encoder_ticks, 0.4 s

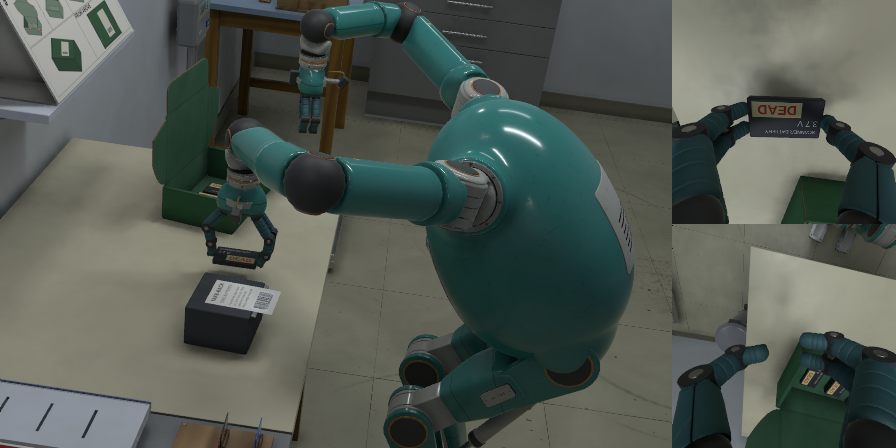R joints 129 79 -75 114 108 -94 -46, 473 -197 137, 2 0 -100, -37 93 -1, 30, tips 0 -24 130, 12 23 131, -12 23 131. L joints 133 85 -98 118 -77 78 64, 474 246 52, 1 0 -100, 99 11 1, 76, tips 0 49 145, 12 -45 146, -12 -45 144. Torso joints 293. Base. Camera 16 1781 972, 16 -87 -46, -97 -23 11
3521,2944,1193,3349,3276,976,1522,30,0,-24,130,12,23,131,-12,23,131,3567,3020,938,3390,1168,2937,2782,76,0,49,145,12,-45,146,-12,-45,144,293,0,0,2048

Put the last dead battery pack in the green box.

3522,2945,1193,3348,3276,976,1522,30,0,-24,130,12,23,131,-12,24,132,3630,2829,969,3244,1238,2984,2795,61,0,30,144,12,-31,145,-12,-29,142,293,0,0,2048
